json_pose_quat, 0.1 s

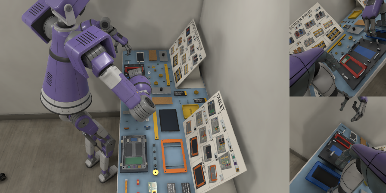R 291 -131 50, 0 1 -100, 68 74 0, 63, tips 15 8 124, 24 86 126, 7 86 125, -10 40 66. L 415 113 124, 0 0 -100, -50 86 0, 64, tips 15 -7 125, 24 -86 125, 7 -86 125, -10 -40 66. Base. Camera -406 -934 1112, 48 48 -74, 71 -70 0
{"right": {"position": [0.291, -0.131, 0.050], "rotation": [0.001, -0.363, -0.932, -0.002], "gripper": 0.063, "thumb": [0.015, 0.008, 0.124], "index": [0.024, 0.086, 0.126], "middle": [0.007, 0.086, 0.125], "ring": [-0.010, 0.040, 0.066]}, "left": {"position": [0.415, 0.113, 0.124], "rotation": [0.002, -0.261, 0.965, 0.000], "gripper": 0.064, "thumb": [0.015, -0.007, 0.125], "index": [0.024, -0.086, 0.125], "middle": [0.007, -0.086, 0.125], "ring": [-0.010, -0.040, 0.066]}, "base": [0.000, 0.000, 0.000]}

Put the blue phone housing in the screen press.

{"right": {"position": [0.291, -0.131, 0.037], "rotation": [-0.003, -0.359, -0.933, -0.001], "ring": [-0.010, 0.040, 0.067]}, "left": {"position": [0.415, 0.112, 0.123], "rotation": [0.002, -0.260, 0.965, 0.001], "ring": [-0.010, -0.041, 0.065]}}
